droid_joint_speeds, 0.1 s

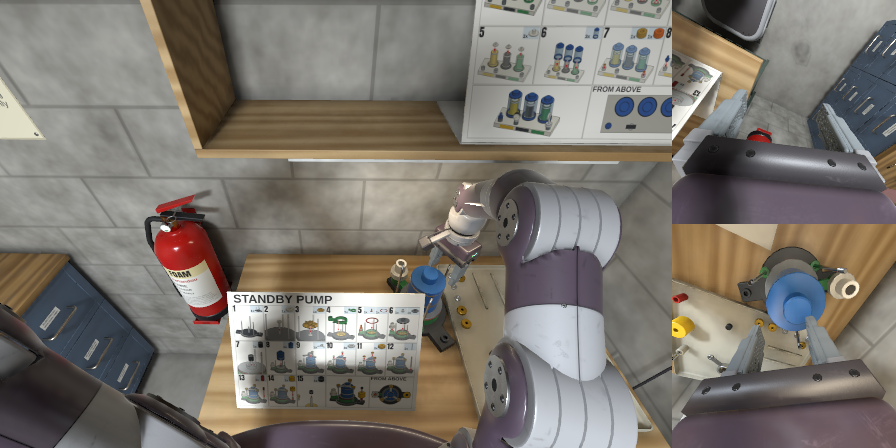R joints 10 20 24 85 1 50 47, 478 -259 215, 1 1 -100, 85 53 1, 56. L joints 69 -10 22 136 0 32 -52, 136 388 215, 0 -1 -100, -30 95 -1, 94. Torso joints 804. Base. Camera 24 3 805, 72 1 -69, 1 -100 0

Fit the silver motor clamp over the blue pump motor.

[0.55, -0.04, 0.02, 0.04, 0.02, -0.03, -0.61, 0.40, 0.00, 0.00, 0.00, 0.00, 0.00, 0.00, 0.00, 0.00, 0.000, 0.000, 0.000, 0.00]
